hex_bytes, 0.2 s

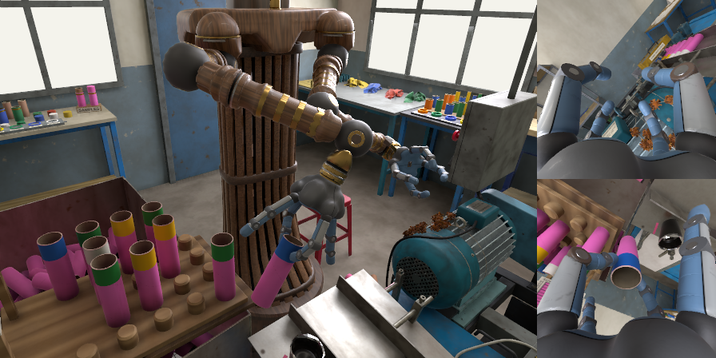R 54 510 657, -47 85 -25, 34 -8 -94, 46, tips 0 -33 178, 127 0 173, 0 33 178, -121 0 175. L 516 513 1012, 20 0 -98, -98 0 -20, 79, tips 0 50 179, 49 0 179, 0 -49 179, -49 0 179. Base. Camera 1598, 0 45 89, 100 -1 0

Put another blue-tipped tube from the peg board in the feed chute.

A707D179A78875D715D64800800800800800800800800800800800800800800800800800800985800800800800800800800800800800800800800800800
